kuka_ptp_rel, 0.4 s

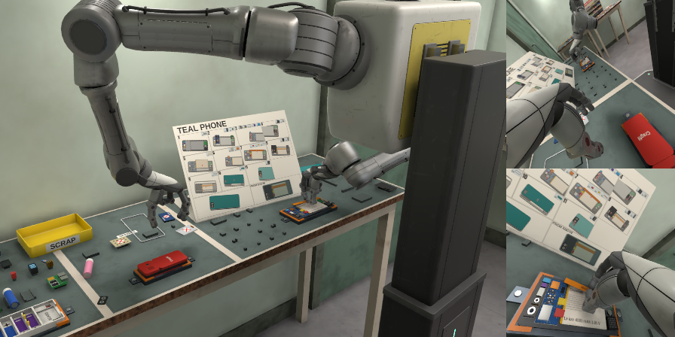R joints 15 44 -79 117 -19 -82 109, 418 -171 26, 10 6 -99, 94 -32 7, 0, tips 19 45 122, 19 63 123, 7 47 75, -11 44 66. L joints 83 64 -146 102 25 24 23, 476 311 97, 0 0 -100, 3 100 0, 63, tips 12 -11 134, 25 -91 135, 6 -90 135, -11 -43 72. Torso joints 899. Base. Camera -518 901 697, 69 -62 -37, -66 -75 2

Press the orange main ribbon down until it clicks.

R: PTP_REL {A1 1.26, A2 3.73, A3 -0.83, A4 1.80, A5 2.19, A6 6.56, A7 -2.97}
R: SET_ring({ring_x 0.0, ring_y 1.0, ring_z -1.1})
L: GRIP(63.7)
